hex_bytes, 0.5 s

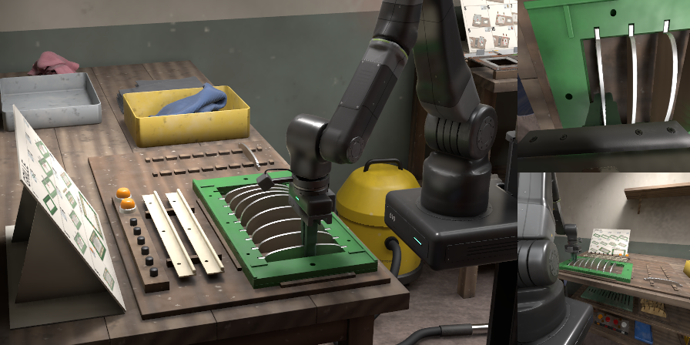R 97 727 1469, 0 100 0, -29 0 96, 5. Base. Camera 1625, 0 36 93, 100 0 0

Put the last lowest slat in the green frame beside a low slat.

8097FD7B67FC7F9801D0F800800800
